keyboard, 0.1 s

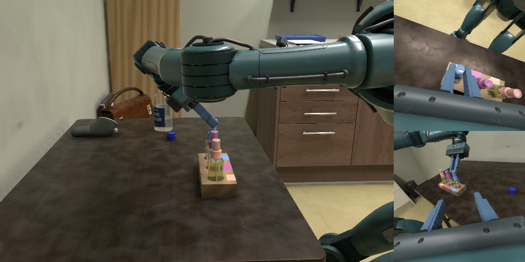R 203 204 1155, -64 25 -73, -75 1 66, 58. L 34 253 926, 66 74 14, 18 2 -98, 17. Base. Camera 1111, 0 29 96, 100 0 0

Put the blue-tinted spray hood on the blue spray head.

L> x6
